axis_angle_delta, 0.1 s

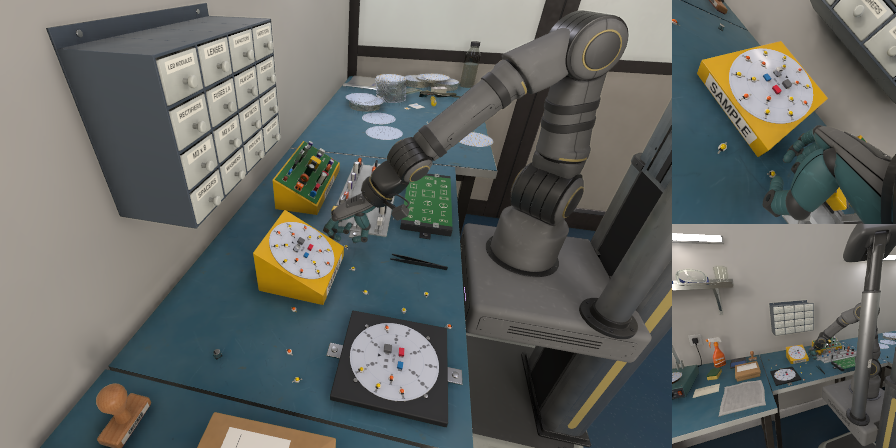R 433 108 14, 0 0 -100, 100 10 0, 12, tips 15 22 91, 14 57 91, 5 36 62. Base. Camera 325 704 488, 18 -80 -58, -97 -22 1

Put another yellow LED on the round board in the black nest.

position: 0.2 -0.1 -0.4; rotation: -0.84 -0.45 0.30 0.1; thumb: 0.0 -0.1 0.0; index: 0.0 0.0 0.0; middle: 0.0 0.0 0.0
